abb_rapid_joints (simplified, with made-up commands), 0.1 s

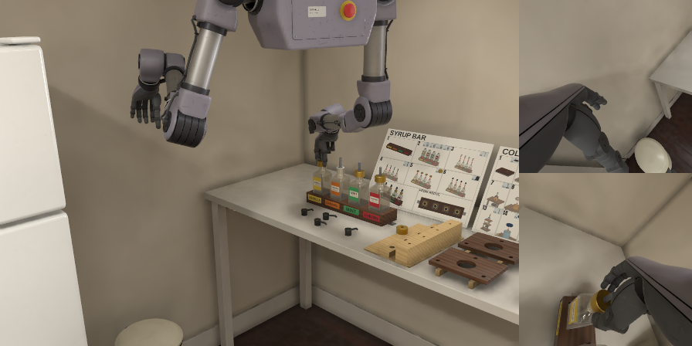R joints -5 1 86 -12 -46 22, 443 -309 166, -1 -1 -100, 96 -27 -1, 45, tips 15 17 124, 23 76 126, 5 77 125, -11 40 66, -27 38 59. L joints -5 21 128 15 -84 13, 430 331 396, 0 0 -100, -100 0 0, 96, tips 15 12 123, 26 -105 124, 5 -106 125, -16 -106 122, -40 -102 103. Torso joints 732. Base. Camera -1183 706 703, 87 -40 -29, -43 -90 -4
T_ROB_R: MoveAbsJ [-5.2,1.4,85.6,-12.3,-46.0,22.1], v10, fine, tool0;
T_ROB_R: g_MoveTo 44.7;
T_ROB_R: Set_thumb [15.3,16.9,124.3];
T_ROB_R: Set_index [23.1,76.4,125.5];
T_ROB_R: Set_middle [5.0,76.7,125.0];
T_ROB_R: Set_ring [-11.3,40.3,66.1];
T_ROB_R: Set_little [-27.1,38.0,59.3];
T_ROB_L: MoveAbsJ [-5.3,20.6,128.4,15.2,-84.4,12.7], v10, fine, tool0;
T_ROB_L: g_MoveTo 96.0;
T_ROB_L: Set_thumb [15.0,12.0,123.1];
T_ROB_L: Set_index [25.9,-105.4,124.4];
T_ROB_L: Set_middle [5.0,-106.2,125.3];
T_ROB_L: Set_ring [-16.1,-106.3,121.7];
T_ROB_L: Set_little [-39.7,-102.0,103.2];
Set_torso [731.6];
Set_base [0.0,0.0,0.0];

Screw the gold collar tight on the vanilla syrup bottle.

T_ROB_R: MoveAbsJ [-4.8,8.9,89.0,18.2,-48.3,-15.4], v1500, fine, tool0;
T_ROB_R: g_MoveTo 44.6;
T_ROB_R: Set_thumb [15.3,16.4,124.3];
T_ROB_R: Set_index [23.1,76.6,125.5];
T_ROB_R: Set_middle [5.0,76.9,124.9];
T_ROB_R: Set_ring [-11.5,40.2,65.5];
T_ROB_R: Set_little [-27.3,37.9,58.7];
T_ROB_L: MoveAbsJ [-5.3,20.5,128.3,15.1,-84.4,12.6], v10, fine, tool0;
T_ROB_L: Set_thumb [15.0,11.9,123.1];
Set_base [-0.2,0.1,0.0];
